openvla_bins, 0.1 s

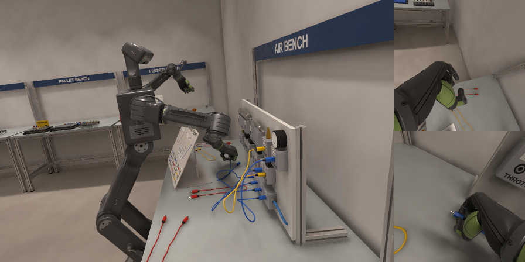R 195 173 1368, 12 83 54, 99 -16 3, 1, tips 17 34 106, 18 56 107, 7 43 69, -10 40 61, -21 40 55. L -19 -286 1672, 72 69 -8, -3 -9 -100, 14, tips 17 -27 106, 18 -67 108, 6 -43 74, -9 -41 66, -22 -39 60. Base. Camera 554, -11 -96 -25

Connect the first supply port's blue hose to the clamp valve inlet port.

128 128 128 128 128 128 0 128 128 128 128 128 128 128 128 127 128 128 127 128 128 127 128 128 128 128 128 128 35 128 128 128 128 128 128 128 128 128 128 128 128 128 128 128 128 128 128
